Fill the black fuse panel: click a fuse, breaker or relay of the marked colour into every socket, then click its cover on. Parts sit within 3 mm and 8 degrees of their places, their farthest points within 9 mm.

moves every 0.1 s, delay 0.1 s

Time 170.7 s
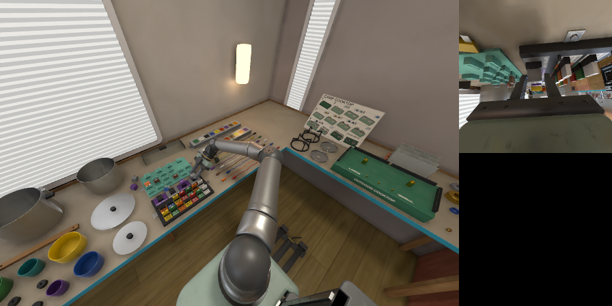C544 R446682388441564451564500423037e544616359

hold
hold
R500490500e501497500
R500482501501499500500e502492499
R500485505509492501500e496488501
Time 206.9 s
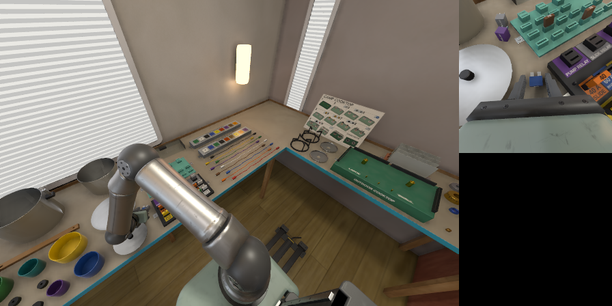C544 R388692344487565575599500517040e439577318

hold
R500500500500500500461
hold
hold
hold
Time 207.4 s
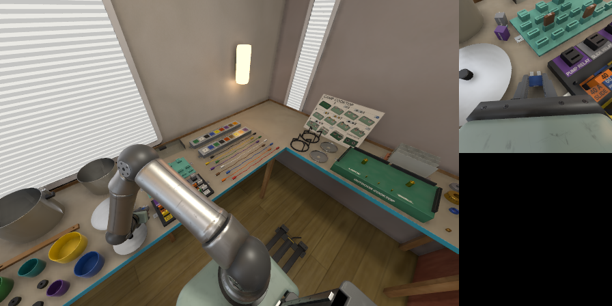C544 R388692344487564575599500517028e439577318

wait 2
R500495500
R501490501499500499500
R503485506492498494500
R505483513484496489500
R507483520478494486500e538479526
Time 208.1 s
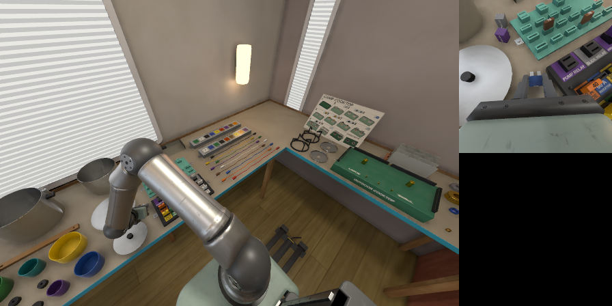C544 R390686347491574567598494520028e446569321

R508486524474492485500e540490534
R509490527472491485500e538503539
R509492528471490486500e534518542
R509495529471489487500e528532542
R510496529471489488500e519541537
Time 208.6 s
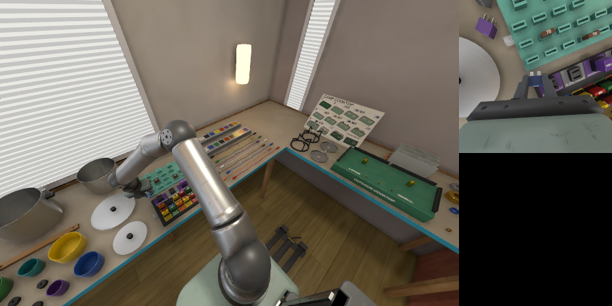C544 R394680361507598520589485543028e466574342

R510496528470489489500e509547529
R509497526471489491500e498551520
R508502522476490494500
R507507516482492495500
R504508508490496497500
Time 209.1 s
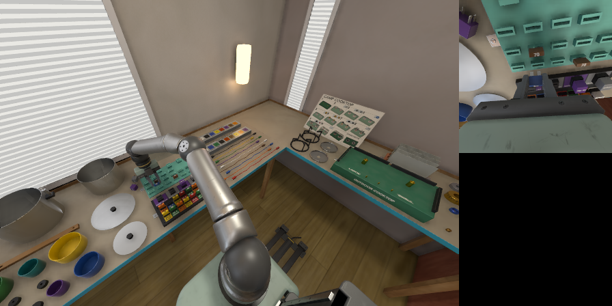C544 R399680375522594474578499563028e464599351

R501509503
R500505500
hold
R500500500
hold
hold
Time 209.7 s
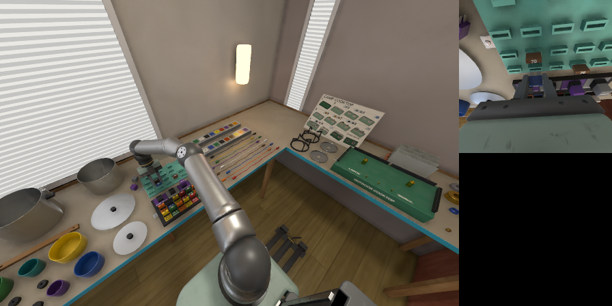C544 R399682375523593472577500564028e463602351

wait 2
R501502500
R501504499
R501505499
R500504500
R499505501
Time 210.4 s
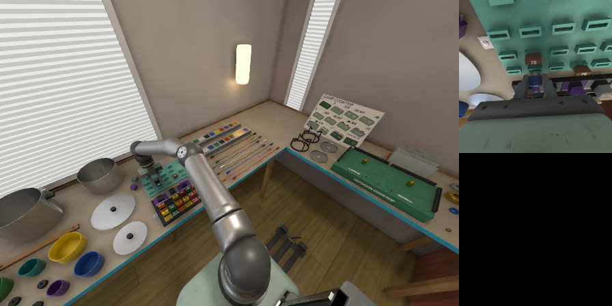C544 R400684375523593472577500563028e463603351

R499506501
hold
hold
hold
R500501500
R500502500500500500511
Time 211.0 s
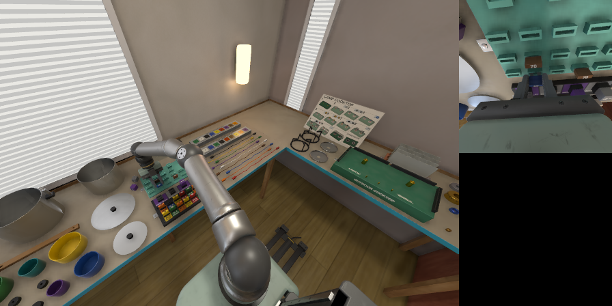C544 R399686375523593472577500563028e463604351

R500502500
hold
hold
hold
hold
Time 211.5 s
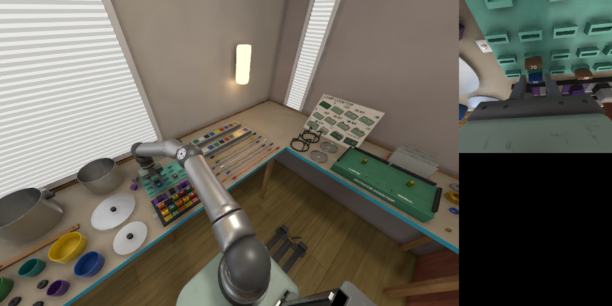C544 R399686375523593472577500563039e463605351

R500492500
R500486500500498501500
R500487500499489505500
R500492500499479509500
R500496500499470512500e516491507
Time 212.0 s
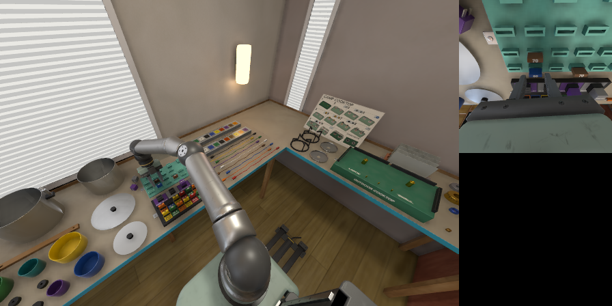C544 R400681375520595475565506576039e466600352

R499499500500463514500e519492508
R499500500501460514500
R500500500502459513500
R500501500503459511500e519495507
R500500500503460510500
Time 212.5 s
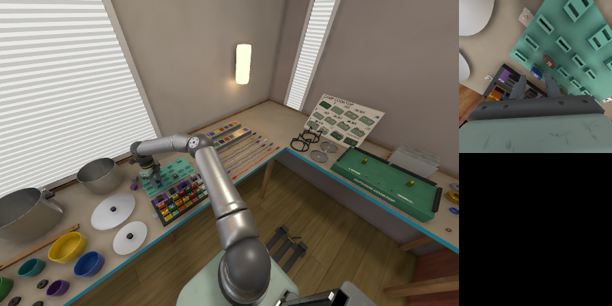C544 R399681375510599489493511599039e476595356

R500500500504462509500
R500500500505465508481
R500501500504472505500e512498503
R500501500503481503500
R500500500501490501500
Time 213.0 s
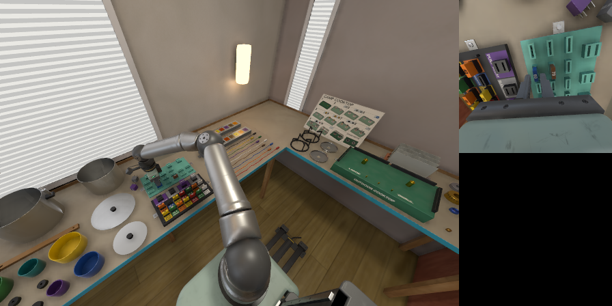C544 R399681375500600500438500579020e483593358

hold
hold
hold
hold
R500507500500501501500
R500512500
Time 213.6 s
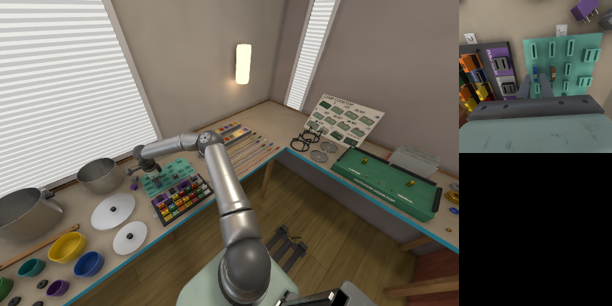C544 R399682375500600500436500577020e483593358

R500512500501501500500
R499509500501501500500
R500505500
hold
hold
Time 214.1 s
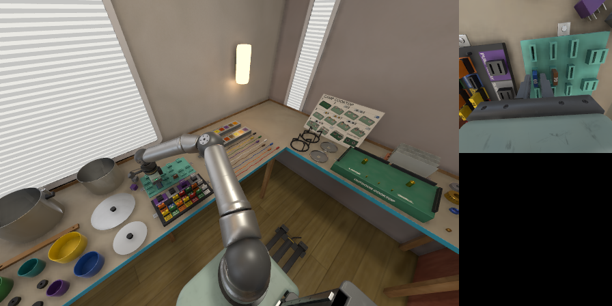C544 R399686375500600501437499578020e482595358

R500500500500500500481
hold
hold
hold
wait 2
R500493500
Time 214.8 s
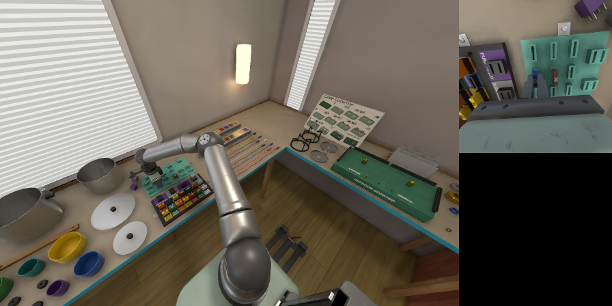C544 R399686375500600501437499578008e482595358

R501485499e505494500
R507479492
R514478483
R523481472
R530488463499499500500e528476498
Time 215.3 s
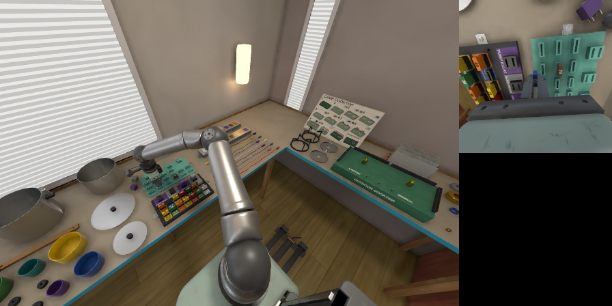C544 R405676368499600501437499578008e490585357

R533494460e529480498
R533499461e524481496
R527505468e516486496
R519509477499500499500e509494498
R509510488e503501501
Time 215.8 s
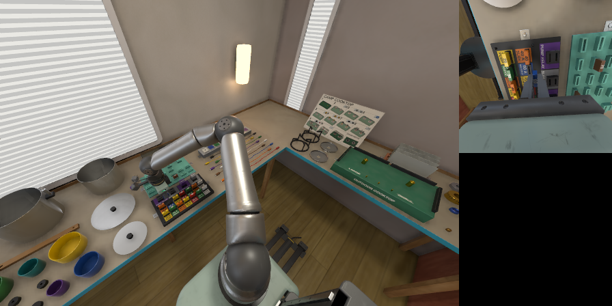C544 R421676349500600500437500577008e501576355

R503508496
R500505500
hold
hold
R500500500
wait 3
R500502500
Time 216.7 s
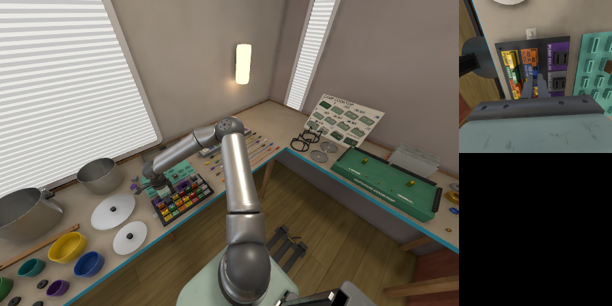C544 R421679348500600500437500577008e501578356

R500504500
R499504500
R499503500501499500500
R500504500
R500505500500500500500
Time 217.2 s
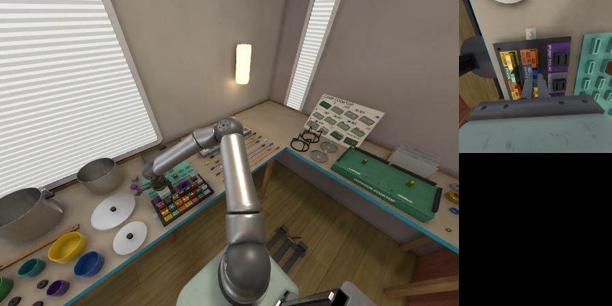C544 R421681348500600501436499577008e500578356

R500504500
hold
hold
R500504500
R500507500
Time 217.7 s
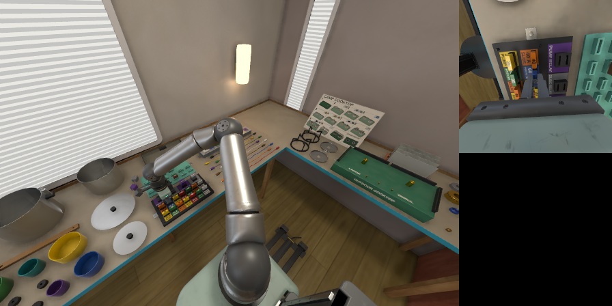C544 R421682348500600500436500577008e499579357

R500508500
R500508500
R500508500
R500508500
hold
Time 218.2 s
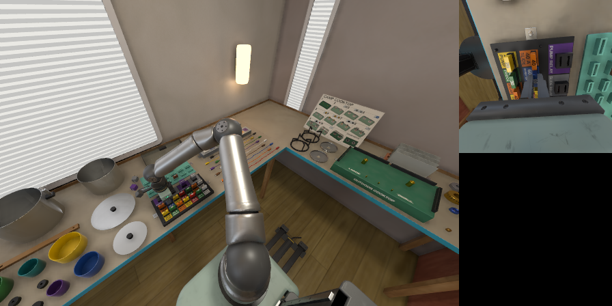C544 R421684348500600500436500577008e499580357

hold
R500505500
R500502500500500500510
R500501500
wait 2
R500493500
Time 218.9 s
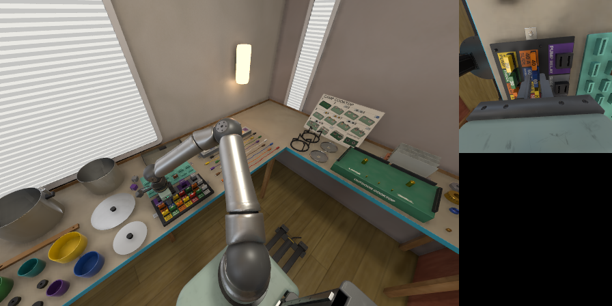C544 R421684348500600500436500577018e499580357

R498486501501502500500e503494498
R490485504503511500500
R481489509506522500521
R472493512509531500500
R467497514511537502500e460493486
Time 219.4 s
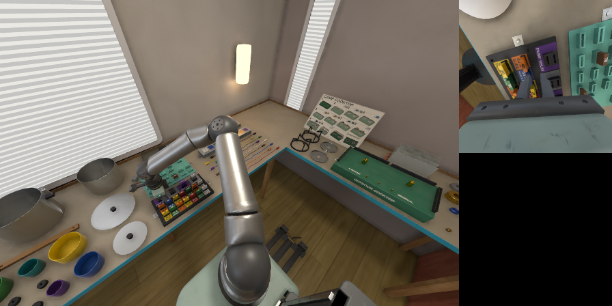C544 R413678352501600509462493592039e491574353

R465498515512539504500e461497486
R466499515512538506500e461500485
R466499514513538507500e462502484
R466500514513538509500e462505484
R465500515513538511500e463508484
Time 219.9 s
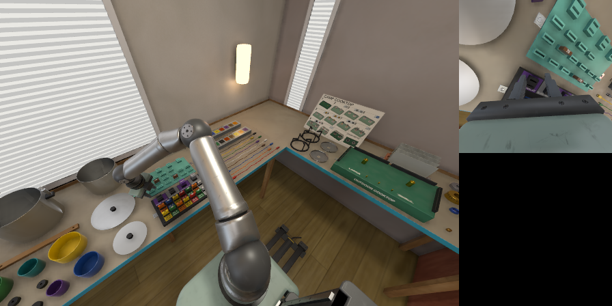C544 R394677360505595530535470589039e469575344

R465500515513537512500e464511483
R466502514514536514500e465513482
R466502514514536516500e466516482
R466503515514535517500e467521482
R467505514514533518500
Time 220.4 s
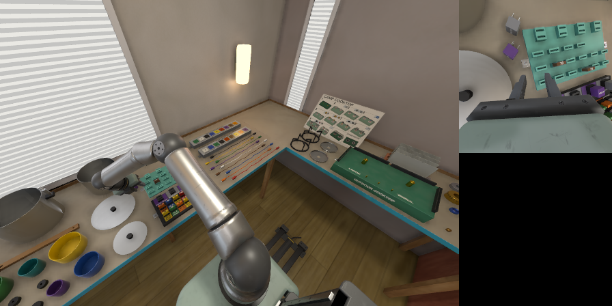C544 R375678368508586550590472535039e450584335

R469506513514531519500
R472506512513528518500
R478506510510521515500
R485504507507513511500
R493502504504507506500
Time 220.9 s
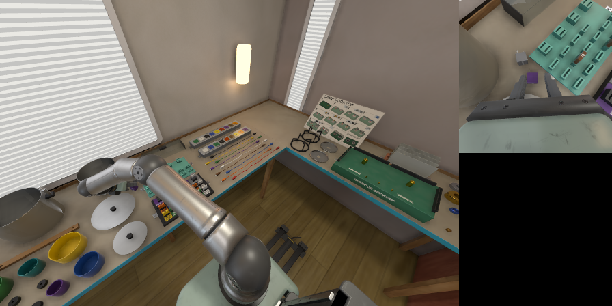C544 R361681374510577563599499487039e436596325

hold
hold
hold
hold
R500508500
R500516500500499500500
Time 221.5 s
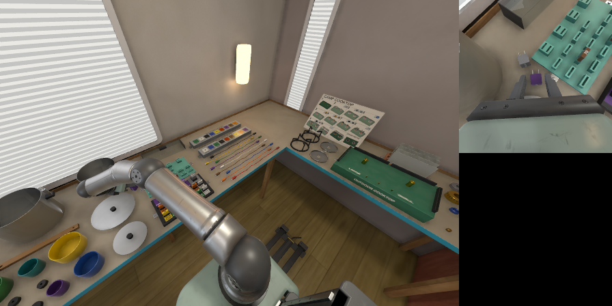C544 R361682375510577564599500485039e436598325

R500520499
R500519499e498514502
R500516500
R500511501
R500505500
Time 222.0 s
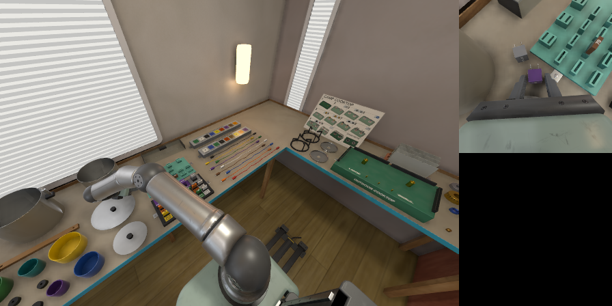C544 R361691375509577564599500485039e434604325

hold
hold
R500500500500500499462
hold
hold
